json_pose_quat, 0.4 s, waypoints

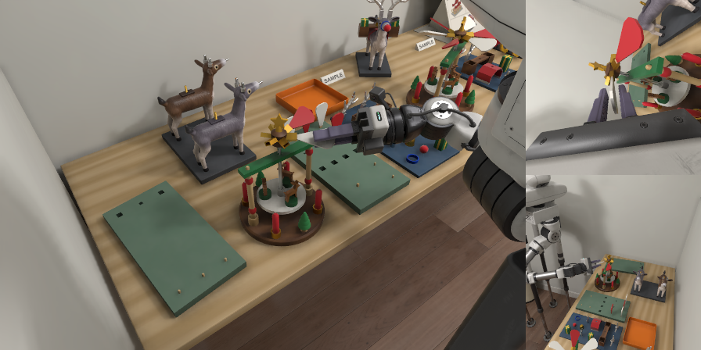R 579 84 220, 29 95 -14, 44 -26 -86, 20. Base. Camera 43 370 679, 71 -22 -67, -33 -94 -4
{"arm": {"position": [0.579, 0.084, 0.220], "rotation": [0.602, -0.750, -0.083, -0.260], "gripper": 0.020}, "base": [0.000, 0.000, 0.000]}

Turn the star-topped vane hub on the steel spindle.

{"arm": {"position": [0.578, 0.081, 0.221]}}
